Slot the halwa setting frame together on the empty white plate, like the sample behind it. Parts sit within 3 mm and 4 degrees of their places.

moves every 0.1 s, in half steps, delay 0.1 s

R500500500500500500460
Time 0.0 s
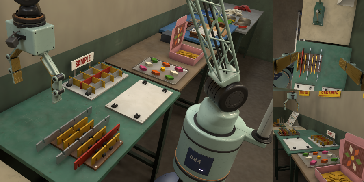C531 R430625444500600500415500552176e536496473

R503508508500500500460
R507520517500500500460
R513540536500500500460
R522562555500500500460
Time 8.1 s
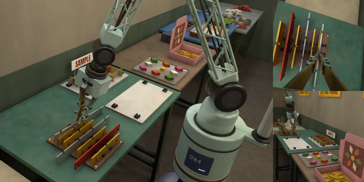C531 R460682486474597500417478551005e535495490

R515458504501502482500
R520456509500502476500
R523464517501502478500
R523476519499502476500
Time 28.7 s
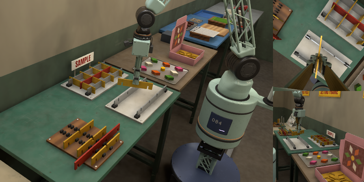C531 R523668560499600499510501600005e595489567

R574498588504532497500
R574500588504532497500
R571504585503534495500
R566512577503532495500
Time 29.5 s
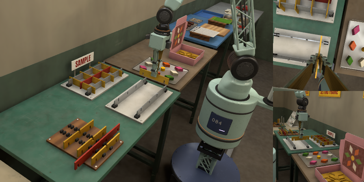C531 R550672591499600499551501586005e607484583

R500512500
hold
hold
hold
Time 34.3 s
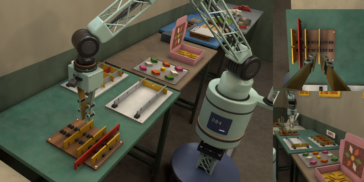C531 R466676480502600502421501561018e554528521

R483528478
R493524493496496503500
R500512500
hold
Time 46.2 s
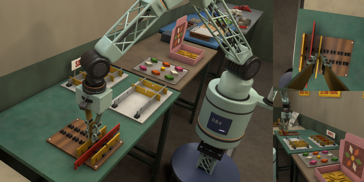C531 R477688464500600501415500552005e557531511

R503432506
R513424522500508500500
R524434543500520500500
R536452564500530498500
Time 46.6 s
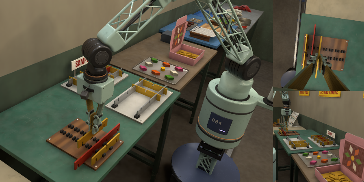C531 R478676466500600500416500554005e562524515

R541470575500534498500
R544486580502538498500
R546492582504538497500
R546498582504538497500
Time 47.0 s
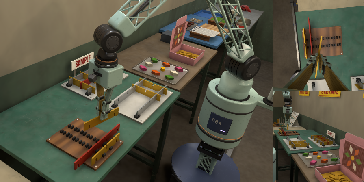C531 R486669481499600499431500573005e570512525

R546498580504538497500
R546500582502538498500
R548498582501538496500
R546498582502540498500
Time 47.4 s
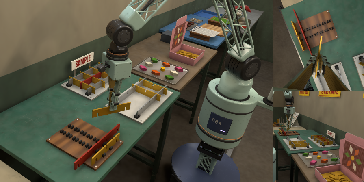C531 R497669500499600499457500590005e578503537

R546498580504540497500
R544498582504538497500
R544500582504538497500
R546498582504538497500
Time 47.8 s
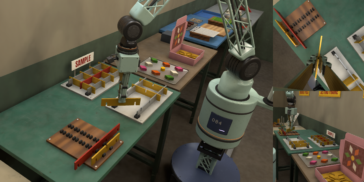C531 R505668515499600499481501598005e583498544

R546500580504538497500
R546498582504538497500
R544500582502538498500
R544500580502538498500
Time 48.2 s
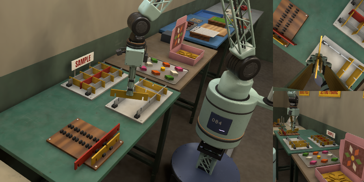C531 R516668534499600499512501599005e590492555

R544504579504538497500
R538508569504538497500
R533516558504536499500
R522526539504532497500
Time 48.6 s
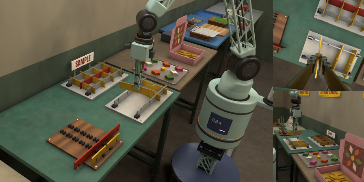C531 R524669548500600499536501593005e594490561

R513530522504524497500
R503526510504514499500
R500516502
R500506500
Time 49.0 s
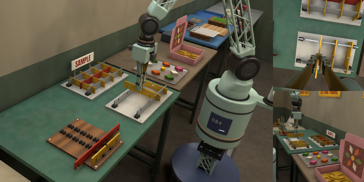C531 R527675554501600500552500585005e591491563

hold
R500500500
hold
hold
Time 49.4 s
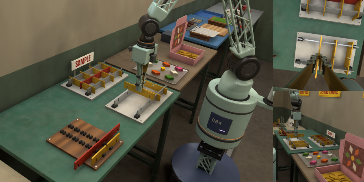C531 R527676554500600501552499585005e590492563

hold
R500510498
R500522498
R500532498
R500534500
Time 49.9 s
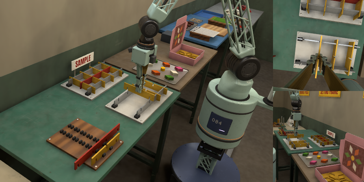C531 R527678553500600501552499585005e588493562

R500536500
R500534500
R500530500
R500526500
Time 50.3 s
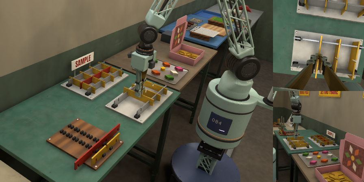C531 R527685553500600501552499585005e581496561

R500516500
R500508500500500500512
hold
hold
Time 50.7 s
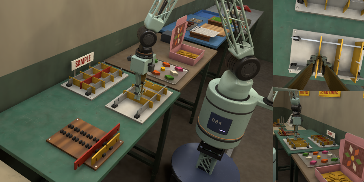C531 R527689553500600501552499585005e578498561

hold
hold
hold
R500498500
R500488500
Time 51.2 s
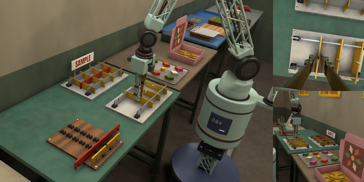C531 R527689553500600501552499585018e578499560

R500474498500498500500
R496454488500490500500
R490440473500482500500
R482446446500472500500
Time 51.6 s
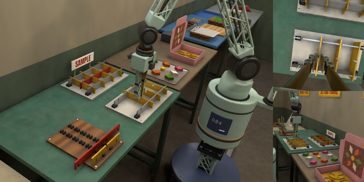C531 R527684552500600501550499587018e583496561

R475466423500464498500
R467484410500462498500
R466494408498462498500
R468498406498460500500
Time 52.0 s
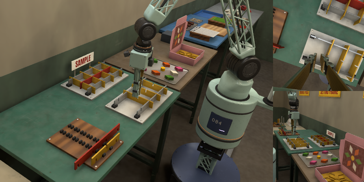C531 R522676539500600502529498596018e587494554

R468502406498460500500
R468502404496460501500
R466502406496462501500
R466502406496462501500
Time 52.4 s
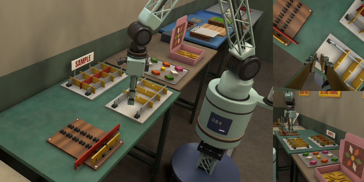C531 R515675520500600502501498600018e583498543

R466502406496462501500
R468502408496460501500
R468502406496460501500
R468502406496462501500
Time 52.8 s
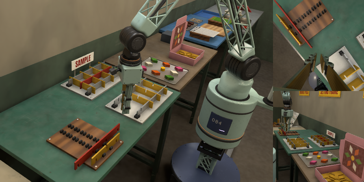C531 R509675500501600502473498596018e579503533

R466504406496462501500
R468502408496462501500
R466502408496462501500
R466502408496462501500
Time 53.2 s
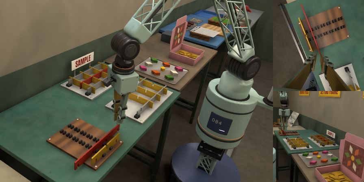C531 R502676481501600502447499585018e575510522

R469504410496462503500
R472510419496462503500
R476514431496462503500
R481522450496466501500
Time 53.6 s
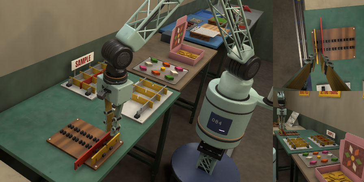C531 R495677461501600502424499565018e570519510

R487526468496474501500
R494524485
R499518496496496503500
hold
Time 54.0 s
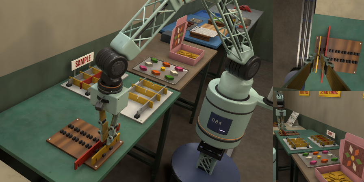C531 R492681455501600501415500552018e568523507

R500504502
hold
hold
hold
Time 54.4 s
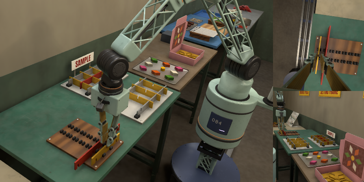C531 R493682455500600500415500552018e568523507

R500512498
R502526498
R502532498
R502526500
R500516500
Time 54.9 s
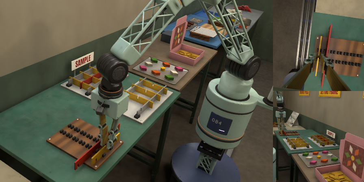C531 R493686455500600500415500552018e566525506

R500508500
R500502500
R500500500500500500482
hold
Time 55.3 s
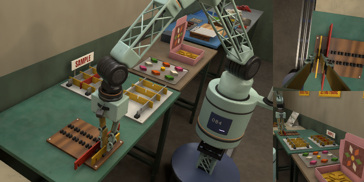C531 R493689455500600500415500552018e565526505

hold
hold
hold
hold
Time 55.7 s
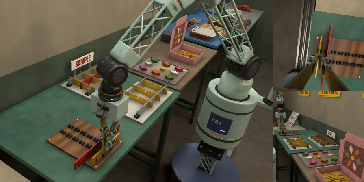C531 R493689455500600500415500552006e565526505

hold
R500492500
R500482500
R500462500
R500446500500502500500
